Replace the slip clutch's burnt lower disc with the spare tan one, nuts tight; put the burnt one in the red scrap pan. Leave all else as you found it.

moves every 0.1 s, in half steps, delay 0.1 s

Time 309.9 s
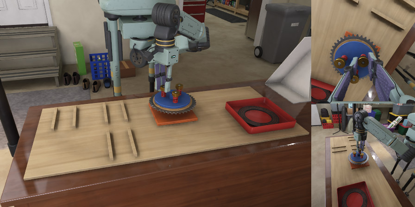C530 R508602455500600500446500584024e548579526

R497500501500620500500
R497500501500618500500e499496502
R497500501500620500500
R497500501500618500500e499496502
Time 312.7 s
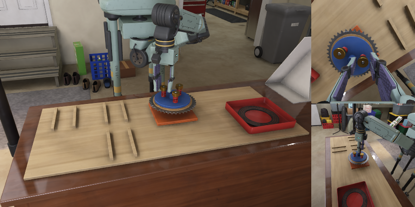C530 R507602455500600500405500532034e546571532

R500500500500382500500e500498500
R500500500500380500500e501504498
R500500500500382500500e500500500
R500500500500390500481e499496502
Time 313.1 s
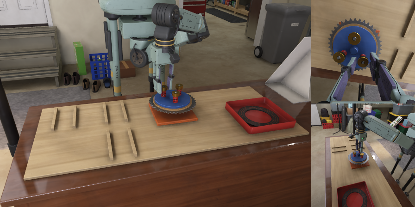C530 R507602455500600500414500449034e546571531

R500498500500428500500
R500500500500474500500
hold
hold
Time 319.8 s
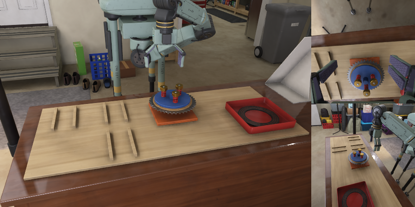C530 R508594482500600500599500516120e556572548

hold
hold
hold
hold
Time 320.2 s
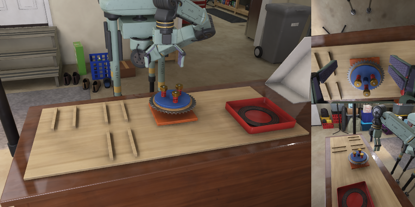C530 R508594482500600500599500515120e556572548

hold
hold
hold
hold
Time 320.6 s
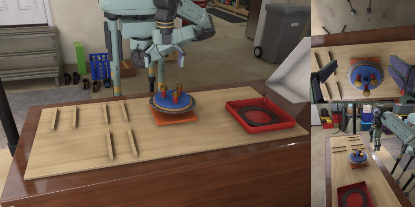C530 R508594482500600500599500515120e556572548

done
